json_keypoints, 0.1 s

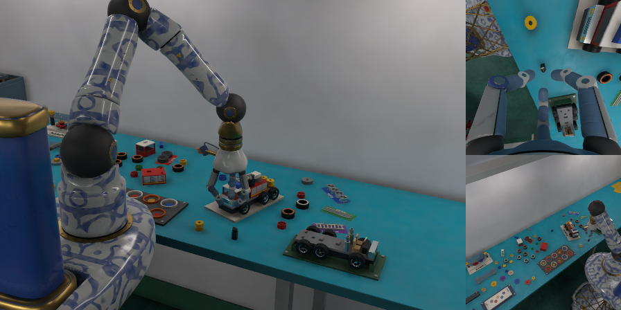R 389 -192 116, 2 0 -100, 65 -76 1, 32, tips 0 -24 147, 20 11 146, -21 12 146. Base. Camera -778 -595 757, 87 30 -39, 33 -94 2
{"arm": {"points": [386.7, -192.0, 236.2, 371.9, -172.7, 115.9, 405.6, -211.9, 116.6], "thumb": [0.0, -24.2, 146.8], "index": [20.4, 11.4, 146.2], "middle": [-20.8, 12.1, 146.3]}, "base": [0.0, 0.0, 0.000]}

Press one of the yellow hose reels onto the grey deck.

{"arm": {"points": [390.5, -134.4, 218.0, 371.9, -117.0, 97.9, 410.0, -152.3, 98.2], "thumb": [0.0, -24.3, 146.8], "index": [20.6, 11.4, 146.1], "middle": [-20.9, 12.2, 146.3]}}
